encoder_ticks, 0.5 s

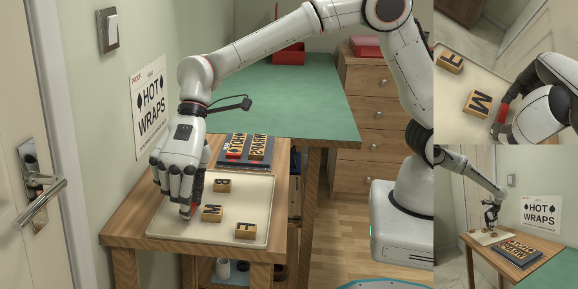R joints -18 24 92 23 69 -112, 578 307 830, 0 -1 -100, 0 100 -1, 20, tips 22 38 177, 22 95 178, 9 62 96, -14 57 86, -30 57 77. Torso joints 342. Base. Camera 286 1058 1320, 27 -88 -39, -96 -29 -1
1844,2324,3095,2307,2833,778,20,22,38,177,22,95,178,9,62,96,-14,57,86,-30,57,77,342,0,0,2048

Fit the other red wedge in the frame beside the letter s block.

1847,2299,3080,2281,2863,805,5,22,46,175,23,87,176,9,63,89,-14,60,80,-30,59,72,342,0,0,2048
